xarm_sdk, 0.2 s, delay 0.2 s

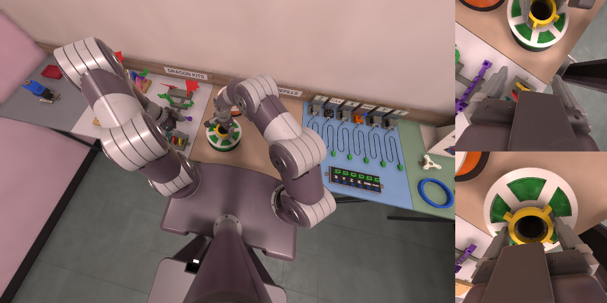R 397 119 91, 0 0 -100, -56 -83 0, 94. L 323 302 167, 17 -47 -87, -91 -41 4, 94. Base. Camera -4 14 823, 35 7 -93, 21 -98 0
right.set_servo_cartesian([396.5, 118.8, 91.5, -180.0, 0.1, -33.8])
right.set_gripper_position(849)
left.set_servo_cartesian([323.3, 302.2, 166.7, 177.4, -29.9, -64.6])
left.set_gripper_position(848)
base.move(0.0, 0.0, 0.0)

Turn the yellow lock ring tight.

right.set_servo_cartesian([396.9, 119.4, 96.7, -179.6, 0.3, -33.8])
right.set_gripper_position(850)
left.set_servo_cartesian([323.8, 302.1, 166.7, 177.4, -29.8, -64.6])
